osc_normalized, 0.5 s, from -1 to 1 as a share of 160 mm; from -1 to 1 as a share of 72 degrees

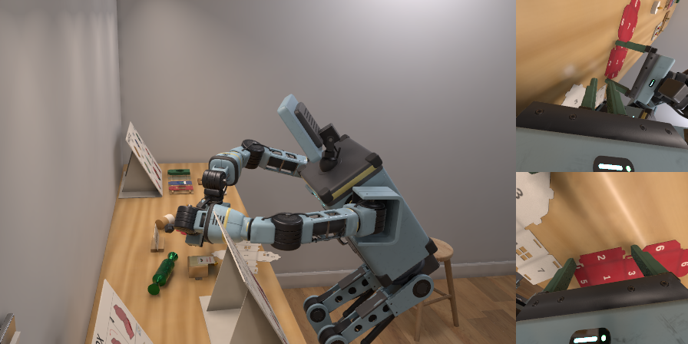R 585 5 19, 0 1 -100, 90 -43 0, 100. L 625 117 62, -35 -73 -58, -25 -53 81, 18. Base. Camera 774 1827 789, -18 -94 -28, -98 18 3

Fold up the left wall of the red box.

[0.000, -0.001, -0.081, -0.004, 0.001, 0.006, -0.72, 0.000, 0.000, 0.000, 0.000, 0.000, 0.000, 0.67, 0.000, 0.000, 0.000]
